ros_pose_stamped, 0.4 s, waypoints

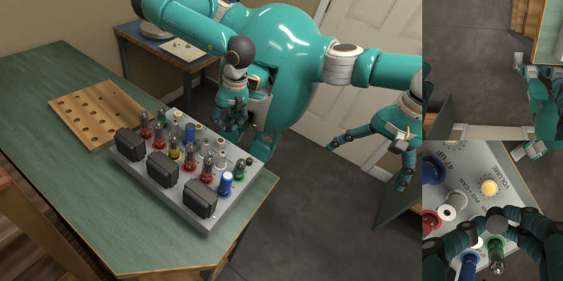R 351 61 163, -4 1 -100, -85 53 4, 13, tips 0 -13 145, 12 18 147, -12 16 146. L 343 401 274, 0 0 -100, 0 -100 0, 126, tips 0 75 145, 12 -74 147, -12 -74 147. Base. Camera 824 298 650, -59 -35 -73, -61 79 11
right_pose: {position: {x: 0.3514, y: 0.0609, z: 0.1635}, orientation: {x: 0.484, y: -0.875, z: -0.017, w: 0.015}}
right_gripper: {position: 0.0130}
right_thumb: {thumb_x: 0.0000, thumb_y: -0.0132, thumb_z: 0.1452}
right_index: {index_x: 0.0115, index_y: 0.0182, index_z: 0.1466}
right_middle: {middle_x: -0.0115, middle_y: 0.0156, middle_z: 0.1461}
left_pose: {position: {x: 0.3425, y: 0.4007, z: 0.2737}, orientation: {x: -1.000, y: -0.001, z: 0.000, w: 0.000}}
left_gripper: {position: 0.1261}
left_thumb: {thumb_x: 0.0000, thumb_y: 0.0751, thumb_z: 0.1454}
left_index: {index_x: 0.0115, index_y: -0.0740, index_z: 0.1466}
left_middle: {middle_x: -0.0115, middle_y: -0.0740, middle_z: 0.1466}
base: {forward: 0.0000, left: 0.0000, turn_left: 0.000}

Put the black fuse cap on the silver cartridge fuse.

right_pose: {position: {x: 0.3460, y: 0.1500, z: 0.1413}, orientation: {x: 0.566, y: -0.824, z: -0.025, w: 0.013}}
right_gripper: {position: 0.0000}
right_thumb: {thumb_x: 0.0000, thumb_y: -0.0008, thumb_z: 0.1396}
right_index: {index_x: 0.0115, index_y: 0.0062, index_z: 0.1426}
right_middle: {middle_x: -0.0115, middle_y: 0.0067, middle_z: 0.1431}
left_pose: {position: {x: 0.3423, y: 0.4009, z: 0.2728}, orientation: {x: -1.000, y: -0.001, z: 0.001, w: 0.000}}
base: {forward: 0.0001, left: 0.0000, turn_left: 0.000}
